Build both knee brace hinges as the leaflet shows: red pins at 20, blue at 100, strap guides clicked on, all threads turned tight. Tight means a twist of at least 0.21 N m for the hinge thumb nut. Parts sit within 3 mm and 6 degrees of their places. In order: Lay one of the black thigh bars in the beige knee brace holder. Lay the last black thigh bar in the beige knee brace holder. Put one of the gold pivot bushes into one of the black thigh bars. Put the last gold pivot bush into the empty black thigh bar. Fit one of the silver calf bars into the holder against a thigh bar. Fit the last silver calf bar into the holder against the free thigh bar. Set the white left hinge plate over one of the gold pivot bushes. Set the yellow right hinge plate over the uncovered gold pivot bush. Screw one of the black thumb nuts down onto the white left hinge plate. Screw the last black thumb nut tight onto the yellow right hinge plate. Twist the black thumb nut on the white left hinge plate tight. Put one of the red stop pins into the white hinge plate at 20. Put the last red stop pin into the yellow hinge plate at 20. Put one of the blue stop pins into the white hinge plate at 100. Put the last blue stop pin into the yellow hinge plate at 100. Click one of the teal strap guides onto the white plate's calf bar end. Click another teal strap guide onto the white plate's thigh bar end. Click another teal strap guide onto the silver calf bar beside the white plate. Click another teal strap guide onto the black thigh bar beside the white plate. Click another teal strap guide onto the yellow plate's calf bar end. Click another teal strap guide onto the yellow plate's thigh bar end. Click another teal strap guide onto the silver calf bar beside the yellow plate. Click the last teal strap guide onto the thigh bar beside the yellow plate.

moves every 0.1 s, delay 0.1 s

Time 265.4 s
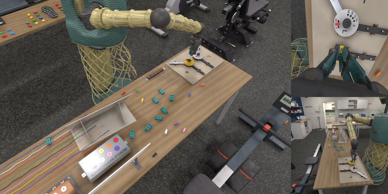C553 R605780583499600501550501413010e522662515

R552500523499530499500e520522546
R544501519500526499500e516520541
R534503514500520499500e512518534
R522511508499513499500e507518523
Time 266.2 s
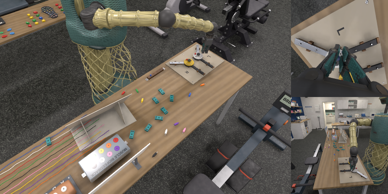C553 R631787594500600500499500400010e534679543

hold
hold
hold
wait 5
R500503500
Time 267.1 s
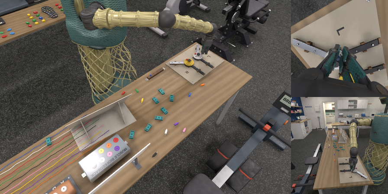C553 R631788594500600500500500400010e534680543

R499506501
R499506501
R500505501
R500505500
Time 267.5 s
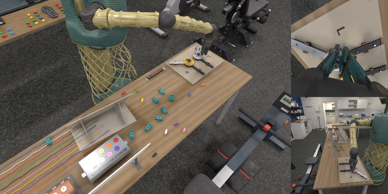C553 R631791594500600500500500400010e534681543

R500506500499500500500
R500508500
R499508501
R499505500
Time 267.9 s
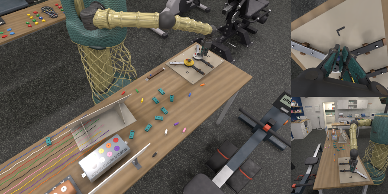C553 R631794594500600500500500400010e535683545

hold
hold
hold
R500500500500500500510
R500500500500500500509
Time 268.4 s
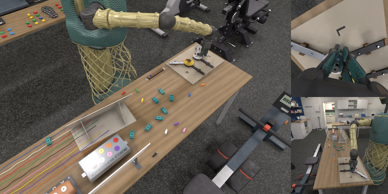C553 R631794594500600500500500400010e535684545

hold
R500500500
hold
hold
R500493500
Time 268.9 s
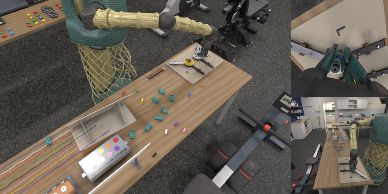C553 R631794594500600500500500400019e535684545

R500486500e497492494
R498475499e497486491
R495469498501501500503
R487473493501503500500
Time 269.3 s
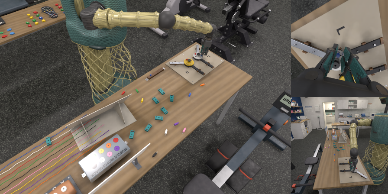C553 R630789594500600500500500400019e534680543

R477483488500505500500
R464492480500507500500
R454497474500510500500e482466462
R447499470500512501500e479466461
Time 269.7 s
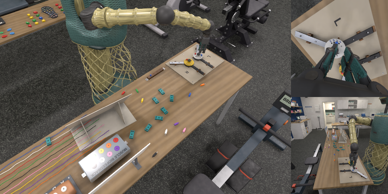C553 R621781589501600500492500400022e529666533

R444500469500512501500e477466464
R444500469500512501500e476467467
R443500469500512501500e475468470
R443500468500512501500e474469473
